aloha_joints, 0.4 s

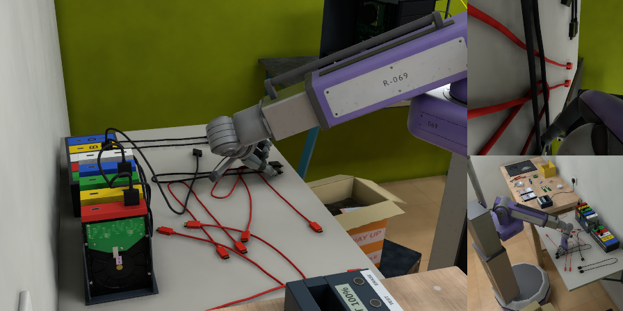R joints 43 64 77 -50 -94 60, 249 -388 13, -70 29 -65, -35 -94 -4, 2, tips 15 33 122, 16 67 123, 7 34 79, -8 30 71, -16 31 62. Torso joints 705. Base. Camera 992 511 604, -52 -74 -43, -82 57 2
[0.743, 1.115, 0.077, -0.876, -1.638, 1.052, 0.02, 0.015, 0.033, 0.122, 0.016, 0.067, 0.123, 0.007, 0.034, 0.079, -0.008, 0.030, 0.071, -0.016, 0.031, 0.062, 0.705, 0.000, 0.000, 0.000]

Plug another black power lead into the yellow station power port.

[0.744, 1.166, 0.066, -0.876, -1.669, 1.011, 0.00, 0.016, 0.039, 0.120, 0.017, 0.059, 0.122, 0.007, 0.032, 0.072, -0.008, 0.029, 0.065, -0.017, 0.031, 0.058, 0.705, 0.000, 0.000, 0.000]
